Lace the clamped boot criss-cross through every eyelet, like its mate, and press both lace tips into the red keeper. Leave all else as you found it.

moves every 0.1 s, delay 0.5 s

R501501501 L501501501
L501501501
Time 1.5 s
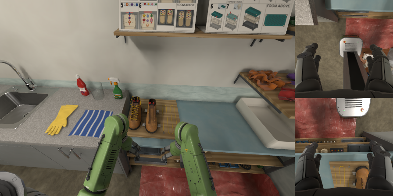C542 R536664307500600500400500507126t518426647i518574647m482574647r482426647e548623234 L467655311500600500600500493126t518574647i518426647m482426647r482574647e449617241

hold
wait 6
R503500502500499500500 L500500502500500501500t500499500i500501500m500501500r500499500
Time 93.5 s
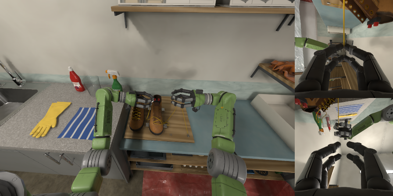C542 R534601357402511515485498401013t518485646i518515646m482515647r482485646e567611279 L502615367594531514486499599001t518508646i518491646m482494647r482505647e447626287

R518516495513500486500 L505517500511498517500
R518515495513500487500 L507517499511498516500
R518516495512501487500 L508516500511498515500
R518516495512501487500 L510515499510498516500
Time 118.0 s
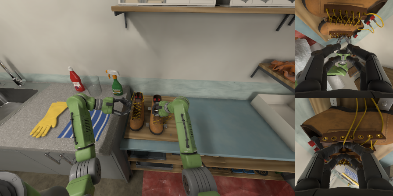C542 R511643374460574554494556418000t518492646i518508646m482504647r482494647e544627269 L468622361585545528502444583014t518515647i518485647m482485647r482515647e437632280

hold
hold
hold
R498501499
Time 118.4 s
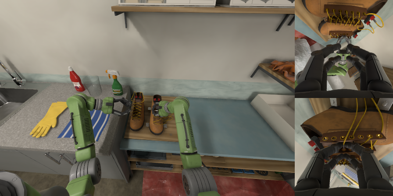C542 R512643374460574554494556418000t518492646i518508646m482504647r482494647e544627269 L468622361585545528502444583014t518515647i518485647m482485647r482515647e436632280

R496501499501499501500
R495502500
R495502500500500500500
R495502500500501498500
R496501500500502496500
R495502500500503495500
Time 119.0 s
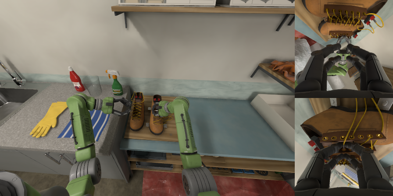C542 R511643374460574554494556418000t518492646i518508646m482504647r482494647e544627269 L468622361585545528502444583014t518515647i518485647m482485647r482515647e436632280

R496502500500503495500
R498502499
R500501499500500499500
R501500499500500499500
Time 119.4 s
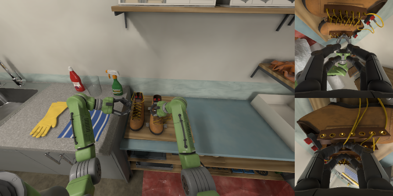C542 R508644375461574554494557418000t518492646i518508646m482504647r482494647e543627270 L468622361585545528502444583014t518515647i518485647m482485647r482515647e436632280

hold
hold
hold
hold
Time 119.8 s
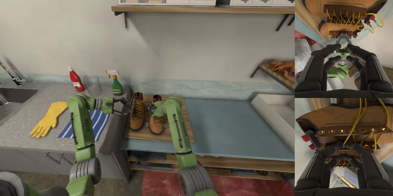C542 R507645375467576555495557418000t518492646i518508646m482504647r482494647e541627270 L468622361585545528502444583014t518515647i518485647m482485647r482515647e437632280

R501501499t500507497i500489495m500487493r500513493
Rt500501499i500496498m500496497r500505497
Rt500495500i500504500m500507499r500495499
Rt500494501i500506501m500510500r500492500
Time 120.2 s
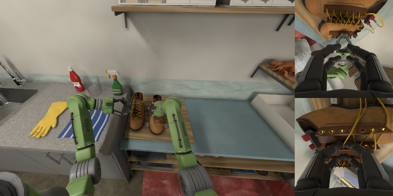C542 R507645375468577555495557418000t518492646i518508646m482504647r482494647e541627270 L468622361585545528502444583014t518515647i518485647m482485647r482515647e437632280

Rt500494500i500507501m500509500r500492500
Rt500497500
hold
hold
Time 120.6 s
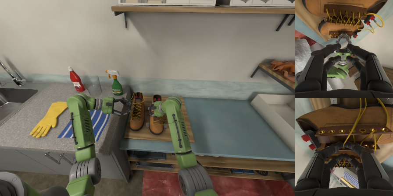C542 R507645375468577555495557418002t518491646i518509646m482505647r482493647e541627270 L468622361585545528502444583014t518515647i518485647m482485647r482515647e437632280

hold
hold
R500493494500503496500
R499486490499506491500
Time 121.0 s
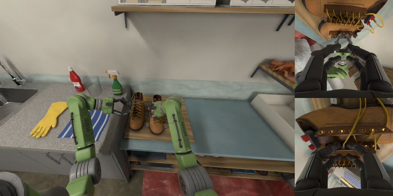C542 R507645375468577555495557418014t518485646i518515647m482515647r482485647e541627270 L468622361585545528502444583014t518515647i518485647m482485647r482515647e437632280

R496486489499508487500i500499500
R494490492499509486500
R491495496499509485500
R489500500499509485500
R488502501499509485500
